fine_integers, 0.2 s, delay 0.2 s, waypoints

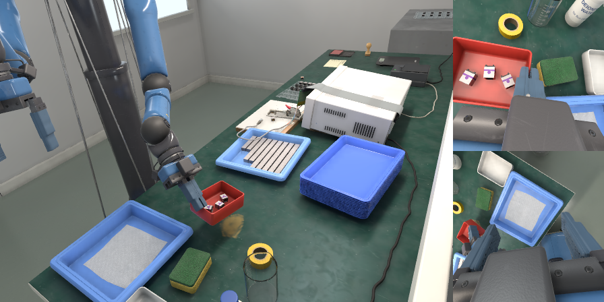R 706 -8 373, 21 7 -97, -9 -99 -9, 94. L 662 288 121, 64 34 -69, 57 -81 12, 2. Camera 1265 300 632, -85 10 -52, 18 98 -11
70561,-820,37325,-30373,1540,-3230,9400,66169,28819,12060,-26251,-9080,-11724,239

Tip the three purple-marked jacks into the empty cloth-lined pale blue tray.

70566,-785,37329,-30391,1432,-3076,9400,67229,19217,13733,-26757,-9897,-11557,0
